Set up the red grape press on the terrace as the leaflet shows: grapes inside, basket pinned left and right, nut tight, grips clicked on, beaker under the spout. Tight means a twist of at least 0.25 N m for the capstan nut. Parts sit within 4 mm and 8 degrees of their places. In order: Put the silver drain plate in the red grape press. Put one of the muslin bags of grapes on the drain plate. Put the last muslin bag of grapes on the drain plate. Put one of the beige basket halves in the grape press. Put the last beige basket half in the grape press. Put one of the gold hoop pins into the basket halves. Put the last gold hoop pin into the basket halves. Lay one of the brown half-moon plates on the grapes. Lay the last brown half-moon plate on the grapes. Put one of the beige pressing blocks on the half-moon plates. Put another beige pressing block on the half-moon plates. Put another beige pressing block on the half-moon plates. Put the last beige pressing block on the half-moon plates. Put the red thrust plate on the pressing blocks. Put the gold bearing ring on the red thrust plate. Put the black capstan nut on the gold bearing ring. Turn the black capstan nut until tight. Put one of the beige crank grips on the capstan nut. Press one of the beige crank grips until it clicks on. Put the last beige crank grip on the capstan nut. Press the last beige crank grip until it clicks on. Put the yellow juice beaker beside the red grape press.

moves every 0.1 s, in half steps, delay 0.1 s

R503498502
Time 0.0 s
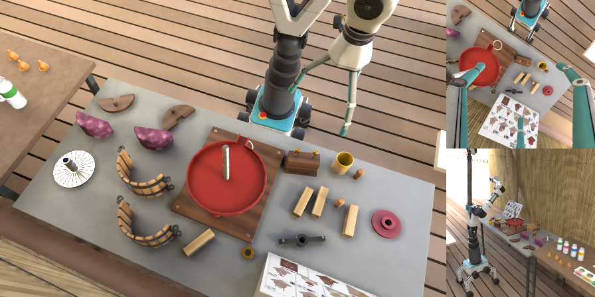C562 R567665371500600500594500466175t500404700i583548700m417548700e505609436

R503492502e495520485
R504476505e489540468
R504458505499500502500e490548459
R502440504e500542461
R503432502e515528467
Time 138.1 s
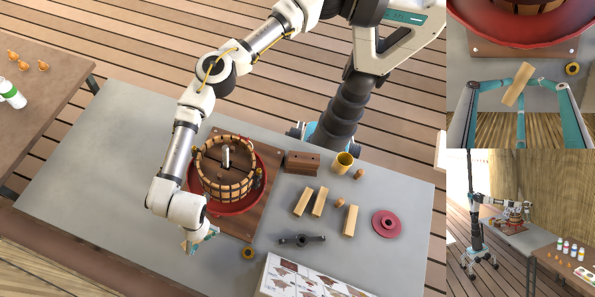C562 R480754308499600500561500421033t500474699i517511699m482512699e497663395

R497342540501494498500
R498344543501494498500m501497500
R496344545503492499500
R495354546503490499500
R495370546502488501500
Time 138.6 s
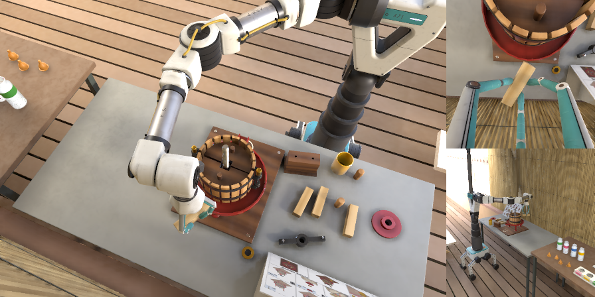C562 R478722316500600499564500423033t500474699i517511699m482511699e488649406

R493400561500484500500
R490434590500476500500
R488464621501468498500e461490614
R492482642503462499500
R514490644503460499500i499496499m500497499
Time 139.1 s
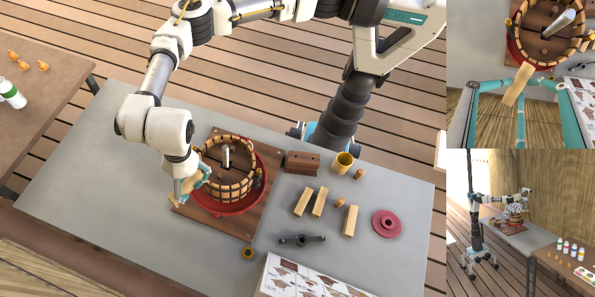C562 R476703331500600499575500433033t500474699i517511699m482511699e482642420

R550492630503460499500
R585498603501462498500
R611508567501468498500
R607524536501478498500
R581538514503488499500
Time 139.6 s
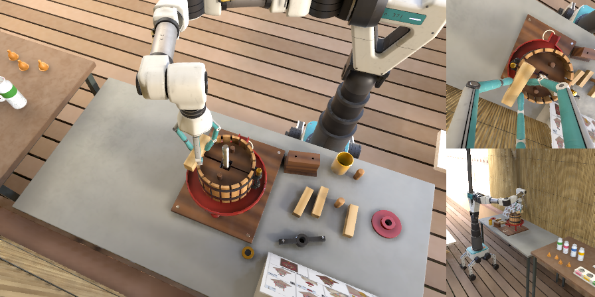C562 R486702356499600499590500457033t500474699i517511699m481511699e478643444

R546538505
hold
hold
hold
hold
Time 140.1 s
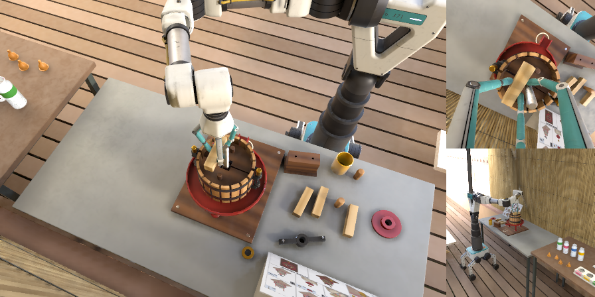C562 R496708358500600500592500461033t500474699i517511699m481511699e478645444

hold
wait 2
R503516502
R503534502
R503548502
R504548500
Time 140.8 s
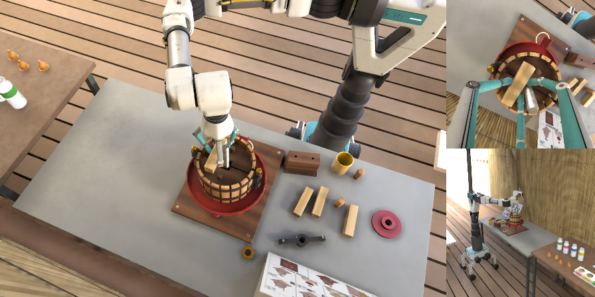C562 R496712358500600500592500461033t500474699i517511699m481511699e478646444

R504532500
hold
hold
hold
R502498501
hold
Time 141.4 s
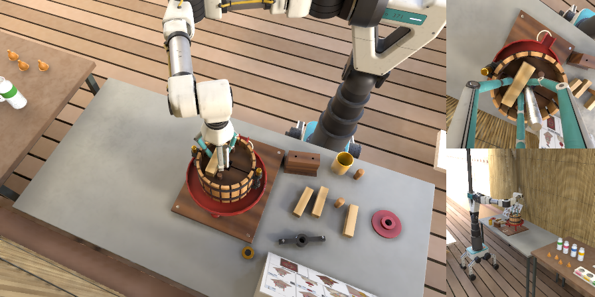C562 R497718358500600500592500461033t500474699i517511699m481511699e478648444

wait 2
Rt500504499i499497499
Rt500501500i500499500m500499500
Rt500499500i501500500m499500500
Rt500499500i501501500m499501500
Rt500498500i502501500m498501500
Rt500498500i503501500m497501500
Rt500495500i506503500m494503500
Rt500497500i507503500m494503500
Rt500499500
Rm498501501
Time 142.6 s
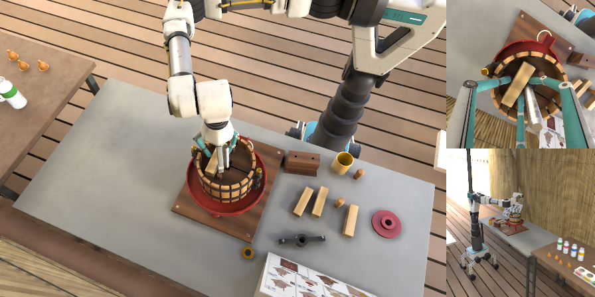C562 R496718358500600500592500461047t500468700i524515699m475515699e478648445

hold
Ri501500500
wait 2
R504474500t500498500i502501500m498501500
R507446500
R518406497t500499500e501472491
R530378493
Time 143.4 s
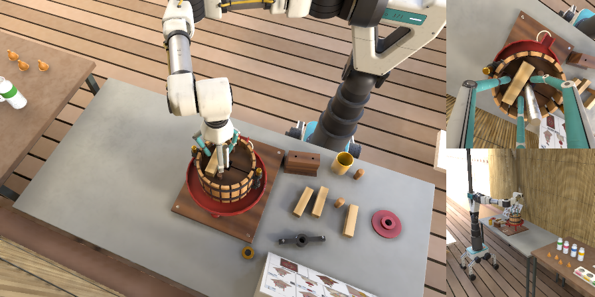C562 R497715358500600500592500461053t500467700i528516699m472517700e478647444

R541366490
R550374486500498500500
R570406481
R593444474
R617492468e512488433
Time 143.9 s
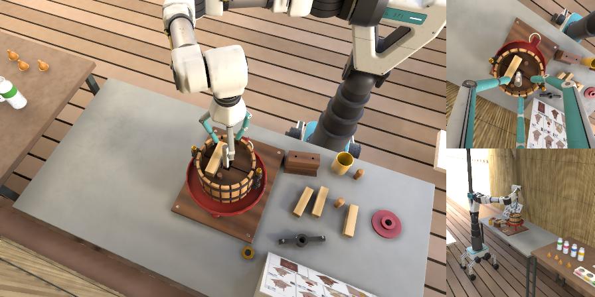C562 R505690355500600500592500462054t500467700i529516699m471517700e479640437

R630530462e516496428
R632562463500498500500
R629580464
R627590464
R626592466
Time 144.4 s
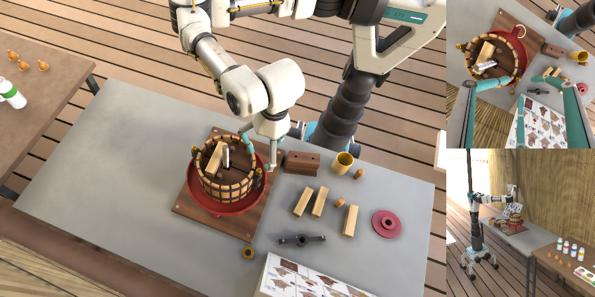C562 R530696347499600500593501463054t500467700i529516699m471517700e483639420

R626594466498498499500
R626592466
R624592465498498499500e549538411
R624592465e556540410
R624592465498498499500e566544409
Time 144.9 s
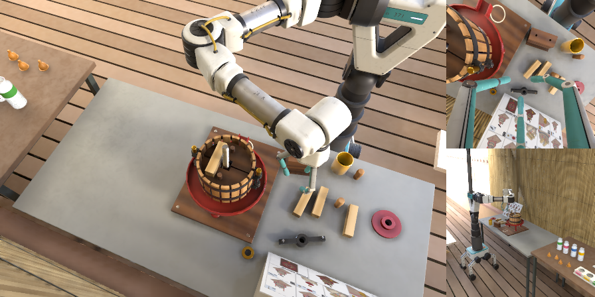C562 R556716339499600500593501464054t500467700i529516699m471517700e492647399

R626592466e574548412
R626592466498498499500
R626594466
R625594463498498499500
R624594465
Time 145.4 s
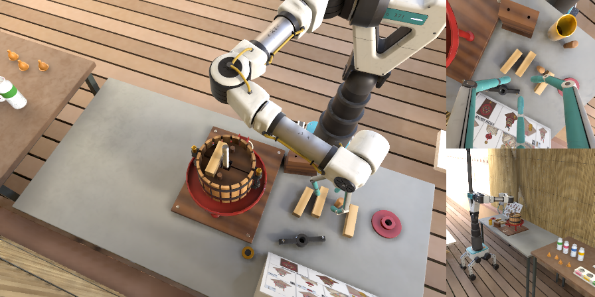C562 R582737332499600500594501465054t500467700i529516699m471517700e509656379

R621590466
R609588470
R579578478
R547566488
R519540495
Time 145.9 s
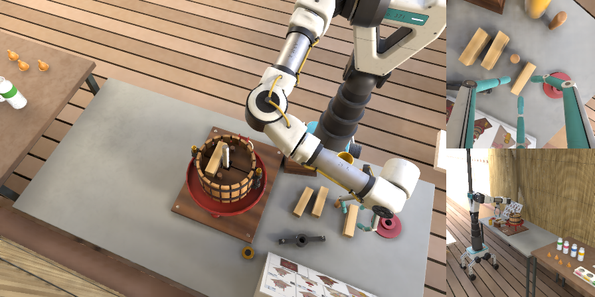C562 R606756324499600500594501465054t500467700i529516699m471517700e530668367

R506520501
hold
hold
hold
hold
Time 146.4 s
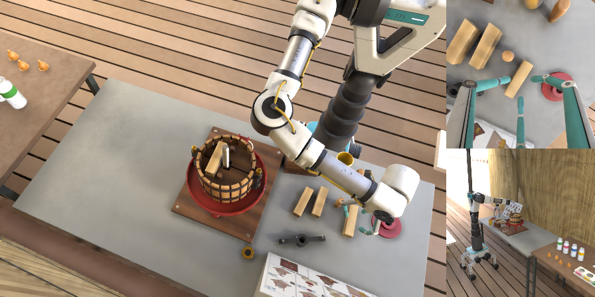C562 R608762324500600499594500465054t500467700i529516699m471517700e532672367

hold
R503516502
R502532501
R502544501502500501500
R502542501
R502530501500500500500
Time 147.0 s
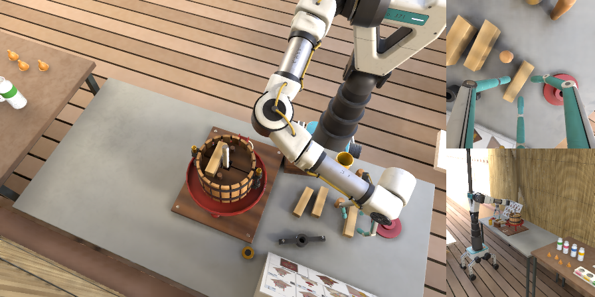C562 R608767324500600500594500465054t500467700i529516699m471517700e533674367

hold
hold
hold
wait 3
Rt500505500i496498500m505497500
hold
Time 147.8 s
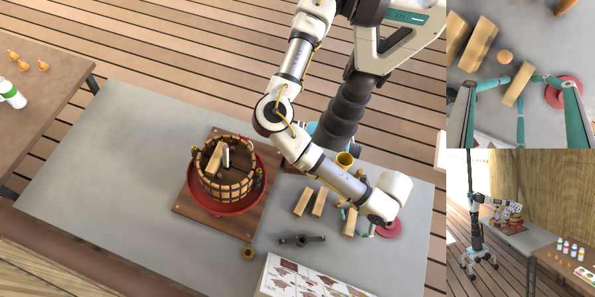C562 R608770324500600500594500465053t500467700i529516699m471517700e533676367

Rt500505500i496498500m505497500
Rt500505500i496498500m505497500
Rt500505500i496498500m505497500
Rt500505500i496498500m505497500
Rt500500499i496498501m500499500
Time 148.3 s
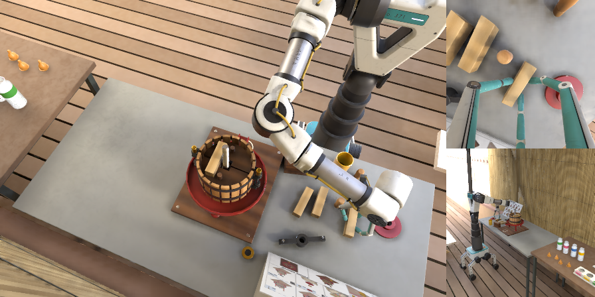C562 R608770324500600500594500465038t500474700i522513699m479513700e533676367

Ri496497500
Ri496497500
Rt500499500i495496499
hold
Ri499499499
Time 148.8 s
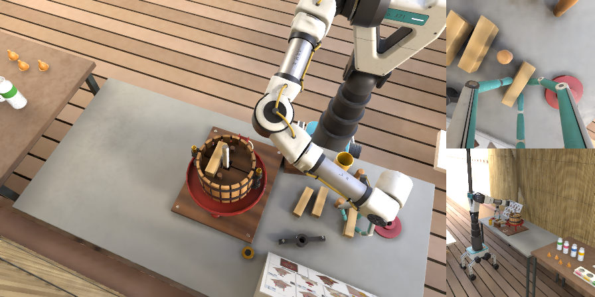C562 R608770324500600500594500465036t500472699i517511700m479512700e533676367

Rt500505499i496497498m507496498
hold
R502484501m505497498
R502460501t500505499i498496500m501498500e491476495
R492426502m499498500e479456497
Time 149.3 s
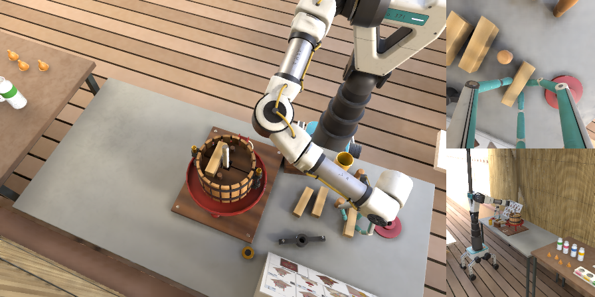C562 R608769324500600500594500465030t500473699i515510699m484510699e533676367

R474392508500496500500t500504499
R449374516500484500500
R420374524500464500500
R398384530502436501500i500495499m500497499
R385392531502408501500
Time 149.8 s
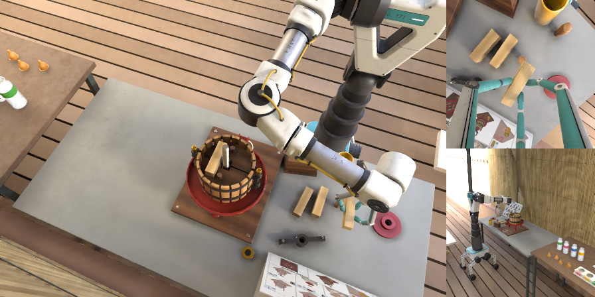C562 R598747326500600499597499477031t500472699i515510699m483510699e523664369

R382398534502386501500
R379398534502374501500
R379398534502368501500
R379398534501366503500
R381398535501364503500
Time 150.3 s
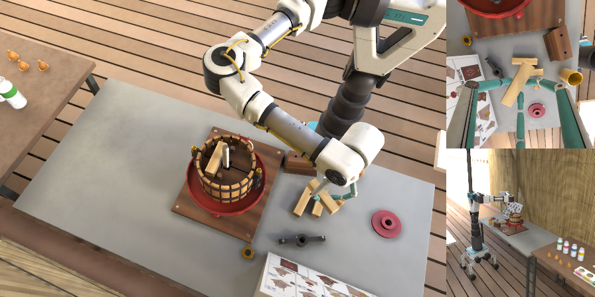C562 R572725333501600500582500558031t500472699i515509699m483510698e503651385

R381400535501364503500e432454597
R379406534502364501500e442458596
R379416534502366501500
R379434534502366501500
R381456535500366500500
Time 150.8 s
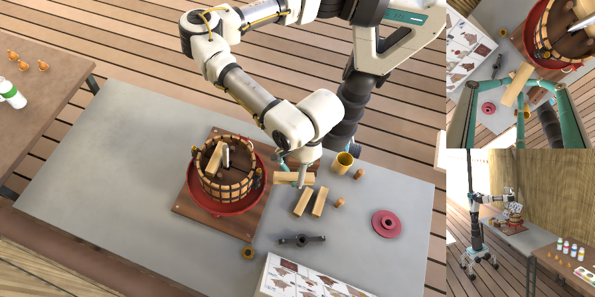C562 R546706340501600500497500600031t500472699i515509699m483510698e489641405

R380474537499364502500
R376488540499366502500
R375498544501380503500
R379510546501406503500
R399522540502436501500
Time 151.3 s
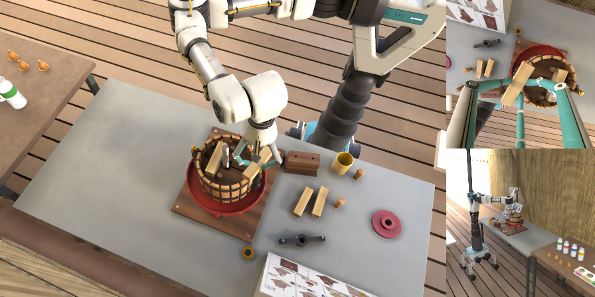C562 R519702348500600500418500557031t500472699i515509699m483510698e481642425

R431536529
R464536518
R487524506499496502500
hold
R503500502
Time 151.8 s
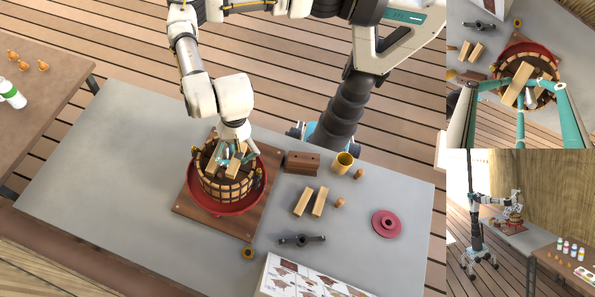C562 R507709353500600500408500538031t500472699i515509699m483510698e479645436

hold
hold
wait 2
R502514501
R500532500e500504504
R499548502
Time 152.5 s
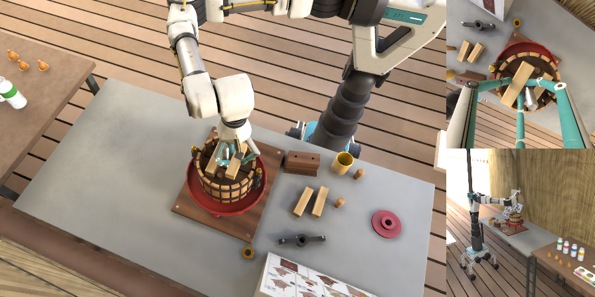C562 R507710353500600500408500538031t500472699i515509699m483510698e479645437

R499548502500502500500
R502532501
R502516501
hold
hold
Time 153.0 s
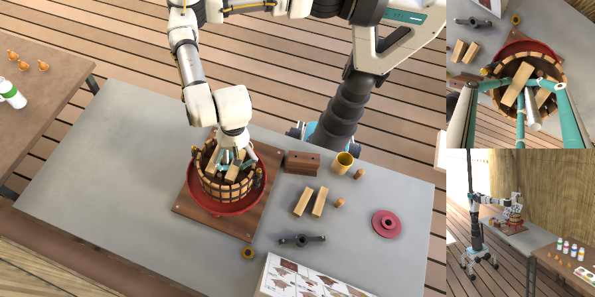C562 R507718353500600500408500539031t500472699i515509699m483510698e479647437

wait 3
Rt500503499i500498499m500499500
Rt500499500i500500501m499500500
Ri501500500
Rt500498500i502501500m498501500
Rt500498500i502501500m498501500
Rt500497500i503501500m497502500
Rt500496500i508504500m493504500
Rt500498500i509505500m493504501
Rt500501500i507504500
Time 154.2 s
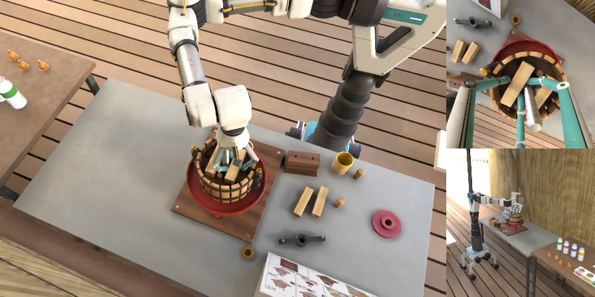C562 R506718353500600500408500539045t500466699i522513699m477513699e479647437

Rt500503500
Rt500502500m499501500
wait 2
R503474502t500498500i502501500m498501500
R506450501
R520436498
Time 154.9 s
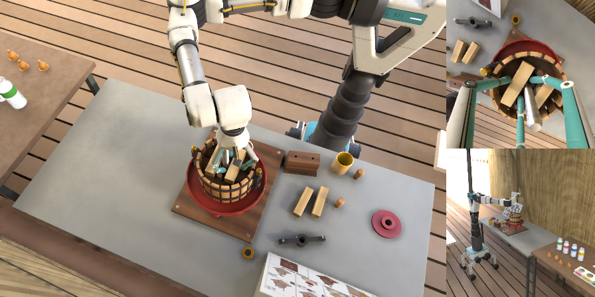C562 R506717353500600500408500539050t500468699i527516699m473516699e479647437

R543438495
R579448489
R614460485
R642480481e518486420
R653500478500502500500
